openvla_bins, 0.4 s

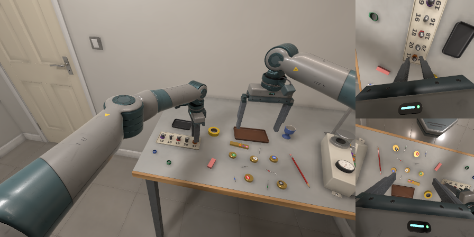R 304 30 648, 0 81 58, -99 -8 11, 128. L 88 93 850, 4 81 59, -17 -58 80, 35. Camera 1468, 0 -81 -59

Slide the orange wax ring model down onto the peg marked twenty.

128 128 128 128 128 128 255 128 138 136 128 127 127 69
